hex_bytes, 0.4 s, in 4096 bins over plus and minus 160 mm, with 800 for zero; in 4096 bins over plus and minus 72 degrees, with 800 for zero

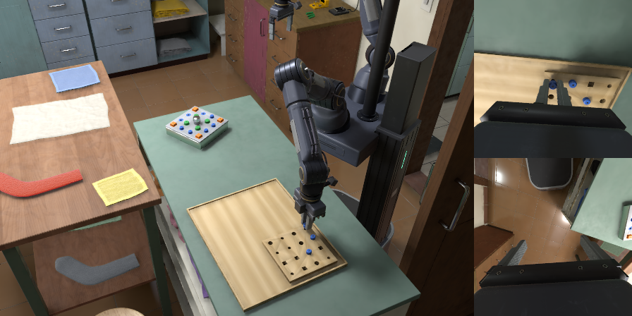R 186 849 1891, 0 100 0, -67 0 -74, 110. L 220 1110 1011, 0 100 1, 45 1 -89, 15. Base. Camera 1157, 0 64 77, 100 1 0

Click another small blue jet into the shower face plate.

8008008008008008000007DD75B642800800800FF2800800800
